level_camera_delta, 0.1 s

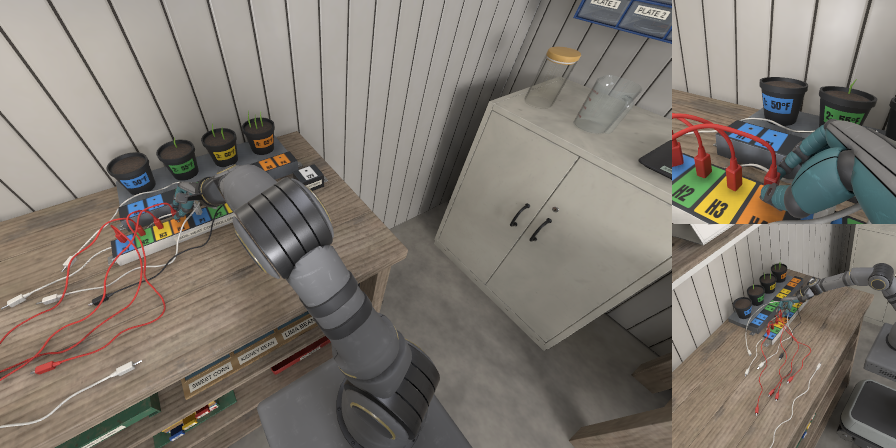R -376 511 486, -61 75 -26, -50 -12 86, 2, tips 14 29 104, 14 49 106, 6 38 53. Base. Head -30 49. Camera 571, 0 75 66, 100 0 0

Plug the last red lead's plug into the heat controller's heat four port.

R500504499500500500498t500510497i501490496m500500500 B500500500
